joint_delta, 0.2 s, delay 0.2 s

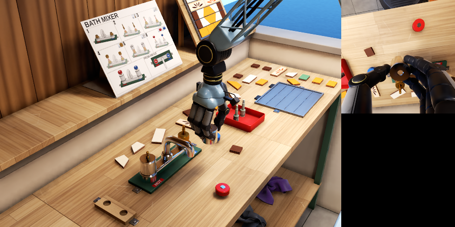R joints 23 28 11 113 -8 40 -84, 639 -150 154, 0 0 -100, 22 97 0, 45, tips 0 -31 175, 30 22 176, 0 38 179, -30 22 176. Torso joints 574. Camera 111 793 820, 52 -70 -49, -81 -59 -2

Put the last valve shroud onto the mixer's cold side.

R574559618385417581113485t500514496i500499500m500477494r500500500
